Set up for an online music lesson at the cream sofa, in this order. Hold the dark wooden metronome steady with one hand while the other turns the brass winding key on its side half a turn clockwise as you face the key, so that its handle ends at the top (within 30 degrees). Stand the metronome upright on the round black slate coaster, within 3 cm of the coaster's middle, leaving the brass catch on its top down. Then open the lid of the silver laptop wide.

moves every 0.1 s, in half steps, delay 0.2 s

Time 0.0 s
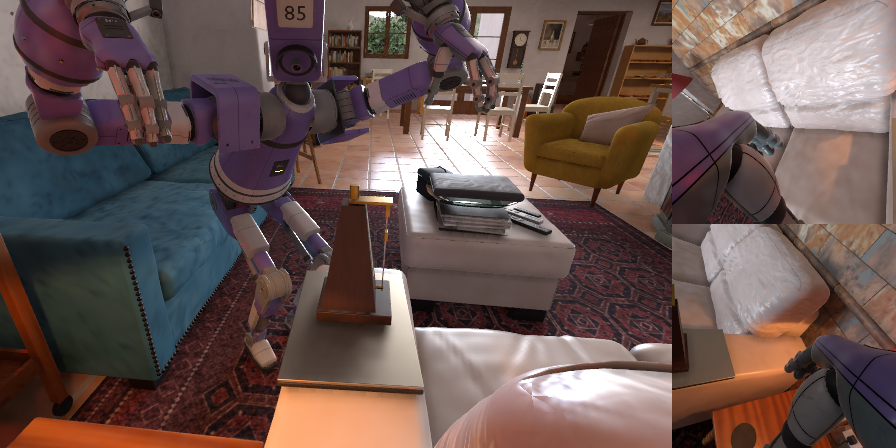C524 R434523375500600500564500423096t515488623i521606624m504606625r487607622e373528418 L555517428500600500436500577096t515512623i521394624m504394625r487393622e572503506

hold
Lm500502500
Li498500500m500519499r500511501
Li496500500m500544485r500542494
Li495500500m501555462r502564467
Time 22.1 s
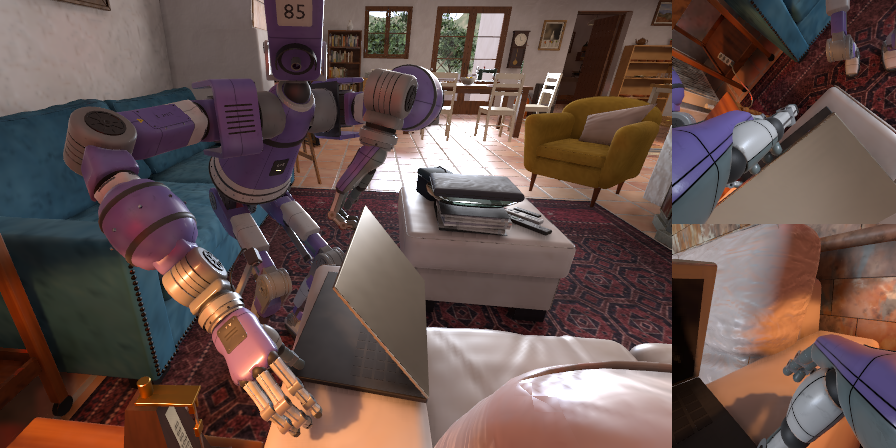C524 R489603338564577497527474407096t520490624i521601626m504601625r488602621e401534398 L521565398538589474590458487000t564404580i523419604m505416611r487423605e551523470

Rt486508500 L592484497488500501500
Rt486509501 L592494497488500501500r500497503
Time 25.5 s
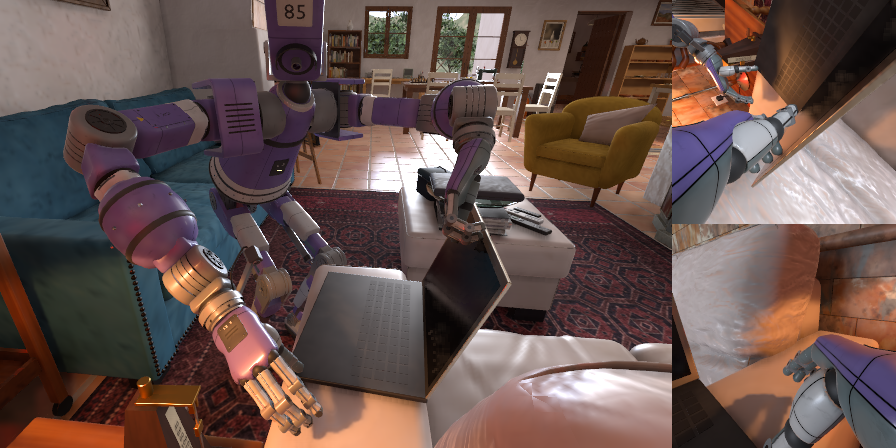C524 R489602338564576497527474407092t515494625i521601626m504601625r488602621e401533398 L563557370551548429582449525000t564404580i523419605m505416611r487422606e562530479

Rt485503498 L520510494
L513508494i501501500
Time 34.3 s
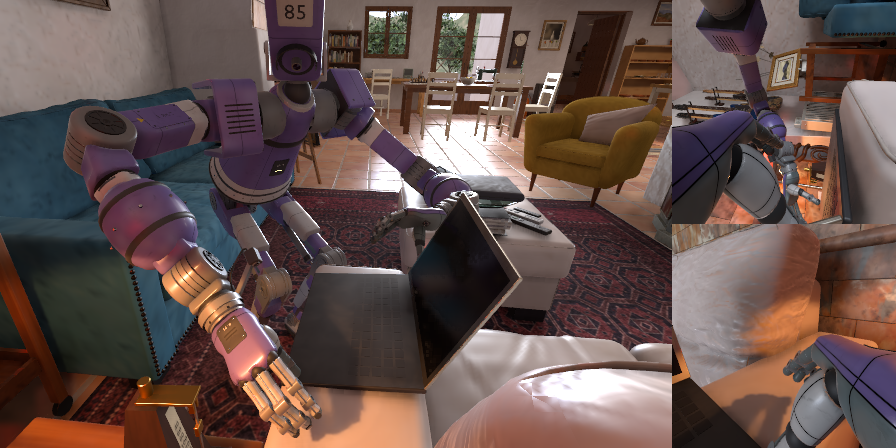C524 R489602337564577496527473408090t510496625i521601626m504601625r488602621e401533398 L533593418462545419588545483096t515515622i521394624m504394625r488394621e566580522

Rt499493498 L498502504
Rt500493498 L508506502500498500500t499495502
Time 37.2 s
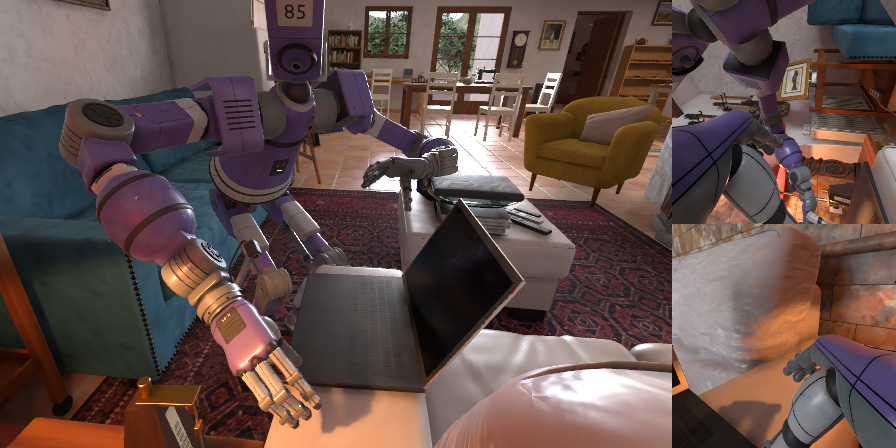C524 R488599338564577496527472408094t515492624i521601626m504601625r488602621e400530399 L531573451464544418588545485096t515512623i521394624m504394625r488394621e571566557

R468430546
R463430553
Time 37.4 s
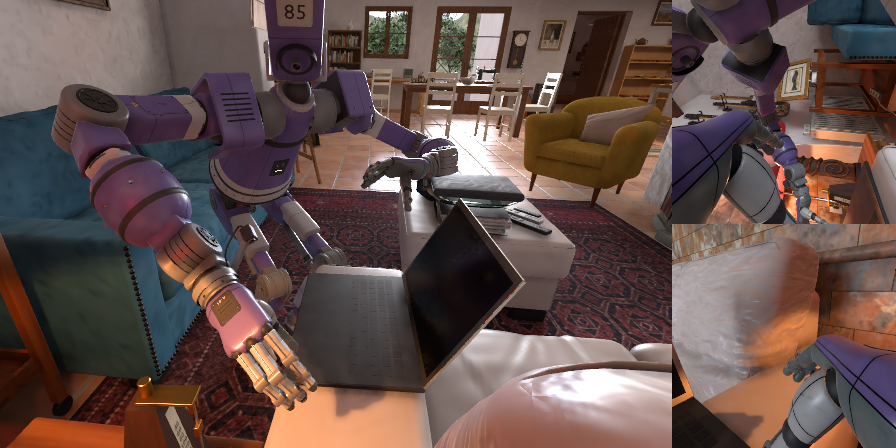C524 R487592340564577495527472408094t515492624i521601626m504601625r488602621e398525400 L531573451464544418588545485096t515512623i521394624m504394625r488394621e571566557

R463430556e463422546
R468434553e478418546
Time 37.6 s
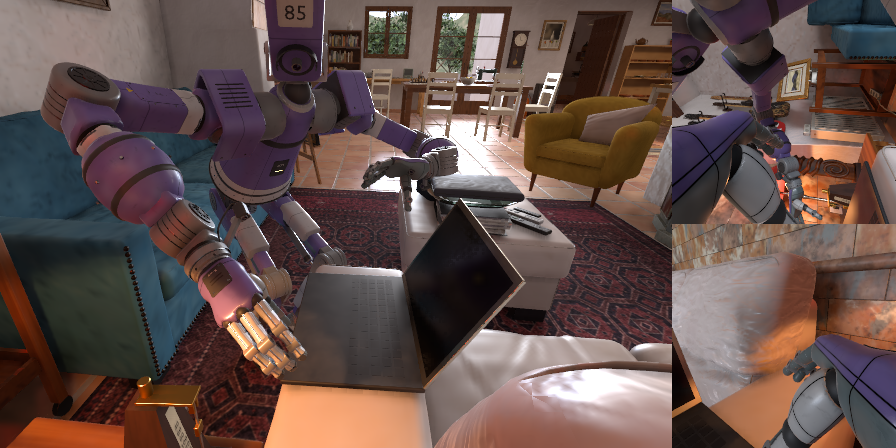C524 R483584346564576495527472408094t515492624i521601626m504601625r488602621e394517403 L531573451464544418588545485096t515512623i521394624m504394625r488394621e572566557

R471444543e486426543
R480466528e494452531
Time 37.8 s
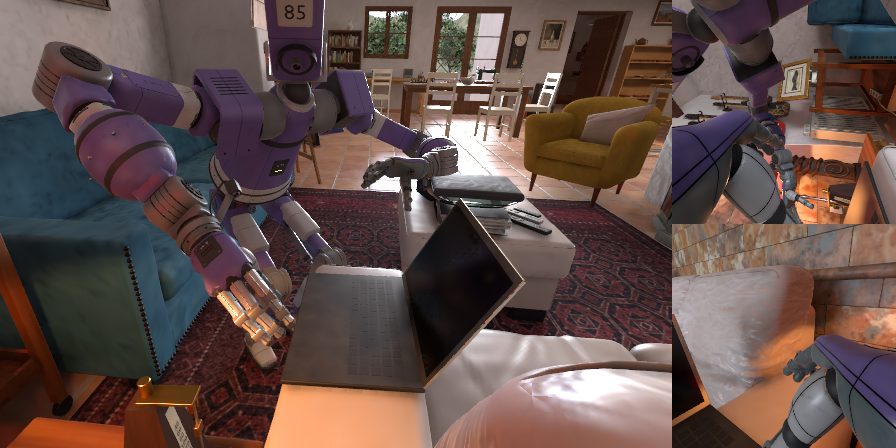C524 R479577351564576495527471408094t515492624i521601626m504601625r488602621e390510408 L531573451464544418588545485096t515512623i521394624m504394625r488394621e572565557

hold
R499500503
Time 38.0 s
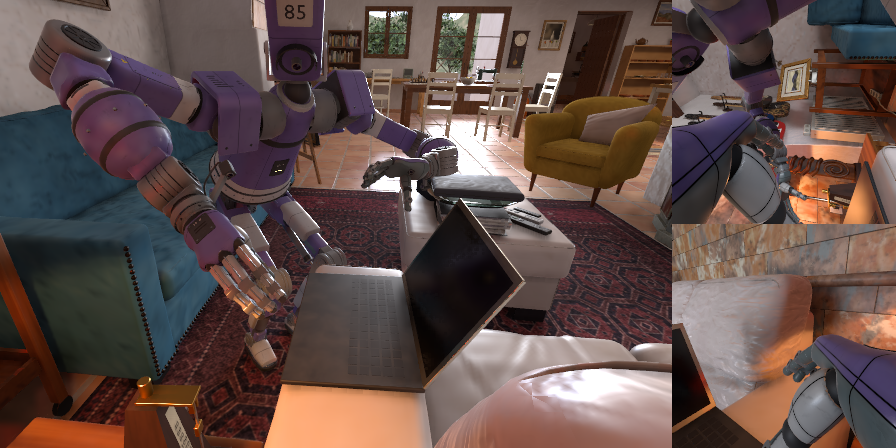C524 R476571356564576495527471408094t515492624i521601626m504601625r488602621e388500414 L531573451464544418588545485096t515512623i521394624m504394625r488394621e572565557

hold
hold
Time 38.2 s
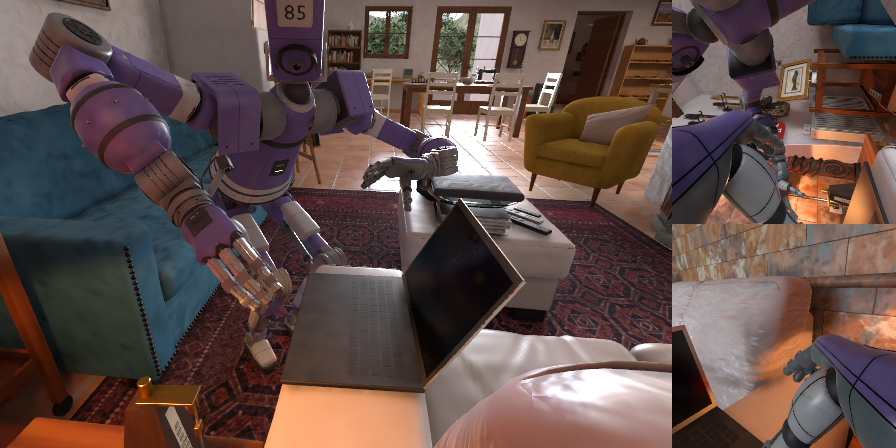C524 R476571356564577495527472408094t515492624i521601626m504601625r488602621e388499414 L531573451464544418588545485096t515512623i521394624m504394625r488394621e572566557

R500500500
hold
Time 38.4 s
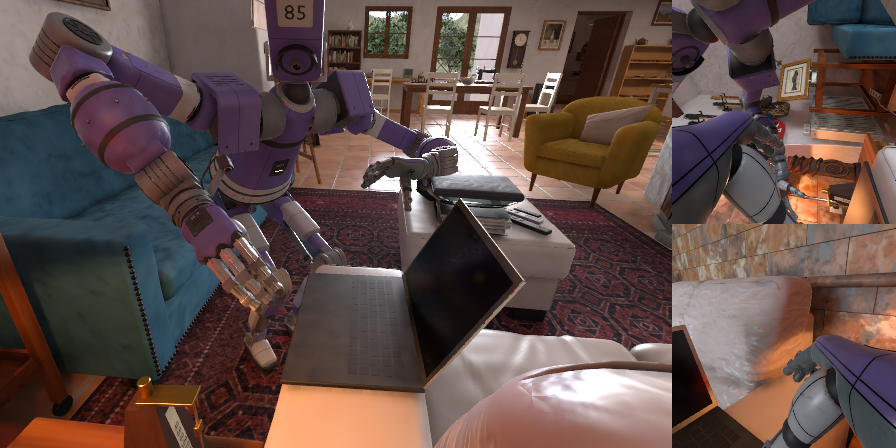C524 R476571356564577496527472408094t515492624i521601626m504601625r488602621e388499414 L531573451464544418588545485096t515512623i521394624m504394625r488394621e572566557

hold
hold
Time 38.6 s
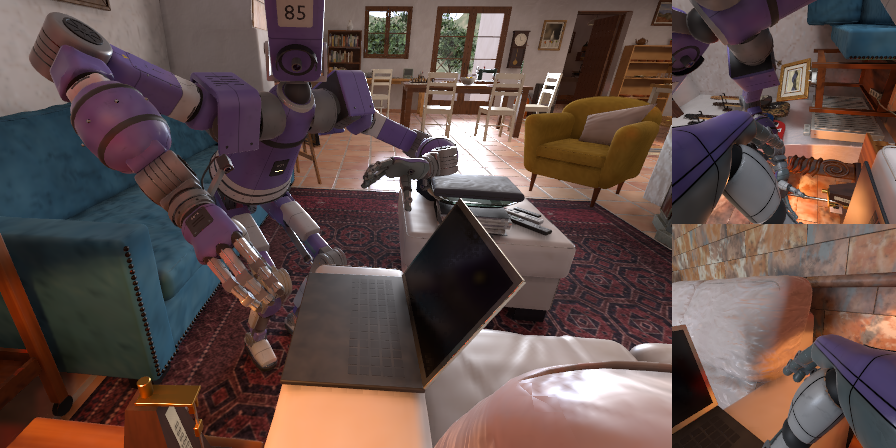C524 R476571356564577496527472408094t515492624i521601626m504601625r488602621e388499414 L531573451464544418588545485096t515512623i521394624m504394625r488394621e572566557

hold
hold
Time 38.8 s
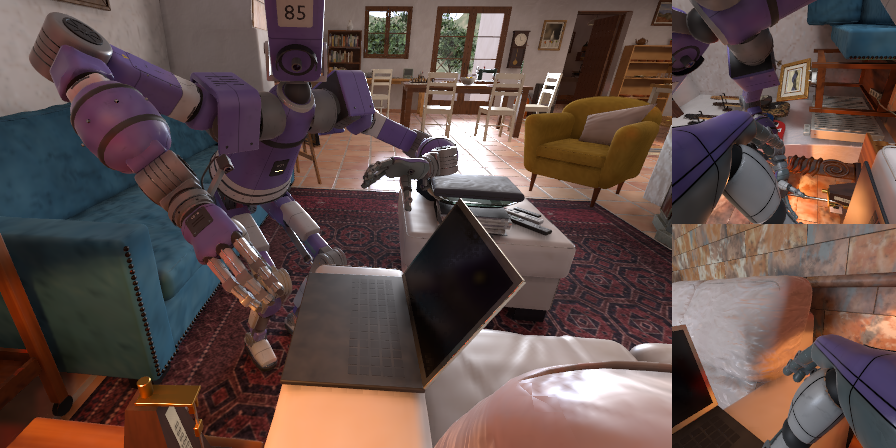C524 R476571356564577496527472408094t515492624i521601626m504601625r488602621e388499414 L531573451464544418588545485096t515512623i521394624m504394625r488394621e572566557

done
